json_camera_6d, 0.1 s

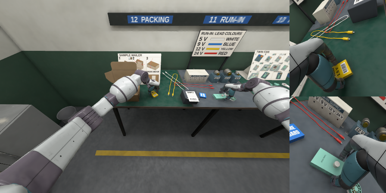R 716 -4 875, 0 69 72, -5 -72 69, 29, tips 21 25 153, 21 96 155, 9 54 82. L 82 -32 902, 0 70 72, -83 40 -39, 25, tips 22 -28 153, 22 -93 154, 9 -54 84. Base. Head 0 46. Camera 646, 0 -70 -72
{"right": {"position": [0.716, -0.004, 0.875], "rotation": [-0.999, 0.037, -0.031, -0.048, -0.720, 0.693], "gripper": 0.029, "thumb": [0.021, 0.025, 0.153], "index": [0.021, 0.096, 0.155], "middle": [0.009, 0.054, 0.082]}, "left": {"position": [0.082, -0.032, 0.902], "rotation": [0.561, 0.594, -0.576, -0.828, 0.402, -0.391], "gripper": 0.025, "thumb": [0.022, -0.028, 0.153], "index": [0.022, -0.093, 0.154], "middle": [0.009, -0.054, 0.084]}, "base": [0.000, 0.000, 0.000], "head": [0.002, 0.802]}

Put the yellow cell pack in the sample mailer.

{"right": {"position": [0.716, -0.011, 0.868], "rotation": [-0.999, 0.035, -0.029, -0.045, -0.719, 0.694], "gripper": 0.014, "thumb": [0.022, 0.041, 0.150], "index": [0.023, 0.079, 0.152], "middle": [0.009, 0.054, 0.080]}, "left": {"position": [0.082, -0.038, 0.897], "rotation": [0.561, 0.594, -0.577, -0.828, 0.397, -0.397], "gripper": 0.010, "thumb": [0.023, -0.043, 0.150], "index": [0.024, -0.077, 0.151], "middle": [0.009, -0.054, 0.081]}, "base": [0.000, 0.000, 0.000], "head": [0.003, 0.803]}
